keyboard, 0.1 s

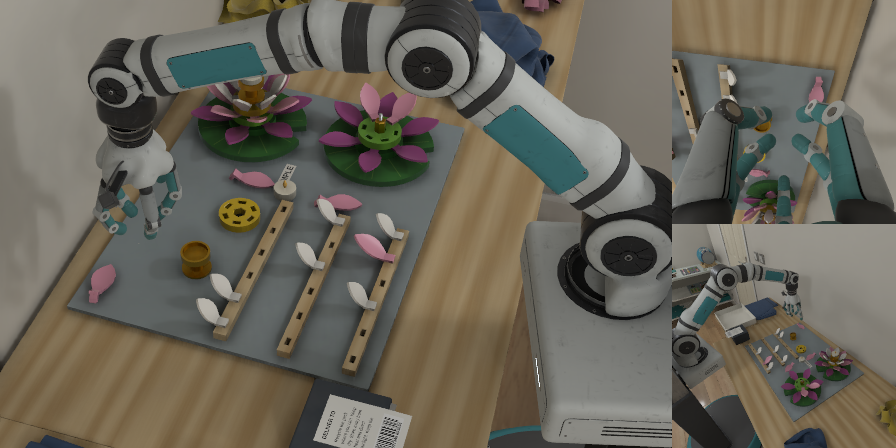R -250 1075 1087, 0 100 0, -42 0 91, 76, tips 0 -37 146, 35 -11 146, 10 15 146, -49 68 147, -17 -6 146. Base. Camera 1246, 2 71 71, 100 -3 0

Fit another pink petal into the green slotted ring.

> a18 f16 s4 x1
